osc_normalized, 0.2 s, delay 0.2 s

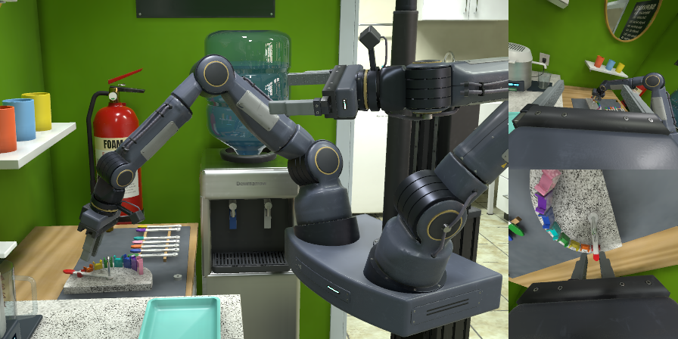R 605 -334 86, 28 -24 -93, 66 75 0, 22. L 356 160 500, 69 -72 -7, -68 -68 29, 110. Base. Camera 834 986 600, -44 -87 -24, -89 45 0

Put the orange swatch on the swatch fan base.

[-0.235, -0.154, 0.037, -0.061, -0.081, 0.093, 0.60, -0.002, 0.000, 0.001, 0.000, 0.000, 0.000, -1.00, 0.000, 0.000, 0.000]
